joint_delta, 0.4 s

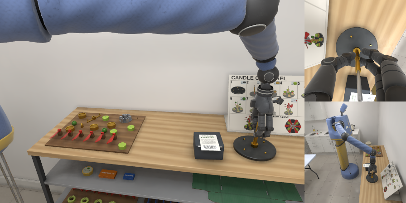R joints 88 50 -119 53 -63 17 -110, 854 -722 94, 1 0 -100, -89 -45 -1, 9, tips 0 -9 176, 15 27 178, -15 19 176. Torso joints 902. Base. Camera -93 -703 638, 80 43 -41, 45 -89 -5

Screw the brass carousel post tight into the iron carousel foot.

R451524621497447430938491t500520489i500500500m500478491 B500500500
